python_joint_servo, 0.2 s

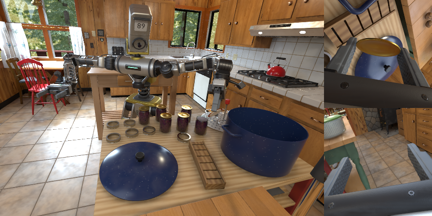R joints 99 75 -121 122 -38 -36 -56, 535 -258 179, 96 29 -4, 29 -96 0, 88. L joints 37 107 -34 93 -70 57 73, 424 562 214, 60 -1 -80, 79 -14 59, 64. Torso joints 397. Base. Camera 1068 542 482, -87 -29 -41, -34 94 5
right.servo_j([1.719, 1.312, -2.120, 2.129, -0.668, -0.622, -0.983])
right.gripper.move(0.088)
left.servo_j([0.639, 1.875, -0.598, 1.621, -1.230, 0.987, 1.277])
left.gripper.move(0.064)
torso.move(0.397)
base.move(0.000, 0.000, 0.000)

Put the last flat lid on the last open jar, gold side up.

right.servo_j([1.720, 1.312, -2.120, 2.129, -0.665, -0.622, -0.985])
left.servo_j([0.762, 2.035, -0.863, 1.696, -0.937, 0.955, 1.411])
left.gripper.move(0.058)
